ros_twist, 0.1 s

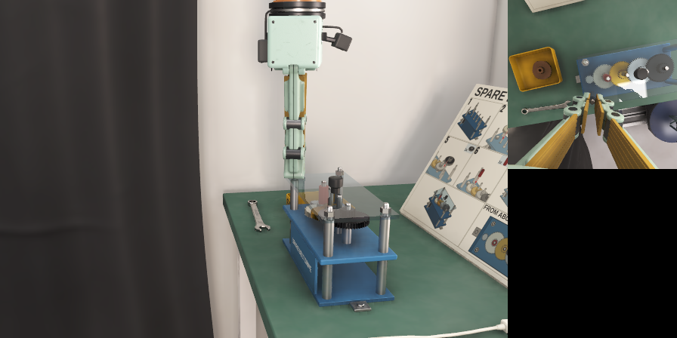R 708 -571 151, 0 0 -100, -95 32 0, 12. Base. Camera -143 -348 370, 95 -17 -25, -18 -98 0

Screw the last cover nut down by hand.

twist: {linear: {x: 0.000, y: 0.000, z: 0.000}, angular: {x: -0.02, y: -0.08, z: -1.53}}
gripper: {position: 0.000}
cmd_vel: {linear: {x: 0.000, y: 0.000}, angular: {z: 0.00}}
